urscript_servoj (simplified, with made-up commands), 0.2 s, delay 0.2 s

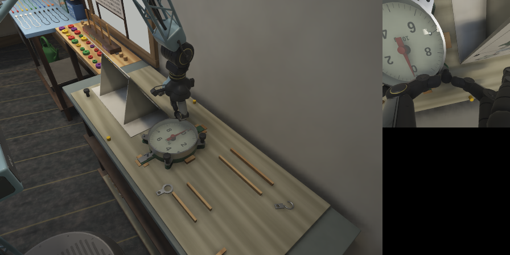R joints 3 47 7 106 -2 26 -71, 711 49 78, 3 7 -100, 26 96 8, 20, tips 0 -23 158, 30 125 157, 0 20 161, -30 125 157. Torso joints 632. Camera 268 -574 722, 46 56 -69, 78 -63 1
servoj([0.0469, 0.8183, 0.1196, 1.8455, -0.0332, 0.4533, -1.2393])
rq_move(222)
set_thumb([0.000, -0.023, 0.158])
set_index([0.030, 0.125, 0.157])
set_middle([0.000, 0.020, 0.161])
set_ring([-0.030, 0.125, 0.157])
set_torso([0.632])

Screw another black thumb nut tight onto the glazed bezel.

servoj([0.0477, 0.8178, 0.1194, 1.8459, -0.0306, 0.4533, -1.2367])
rq_move(251)
set_thumb([0.000, -0.019, 0.155])
set_index([0.030, 0.122, 0.160])
set_middle([0.000, 0.009, 0.156])
set_ring([-0.030, 0.122, 0.160])
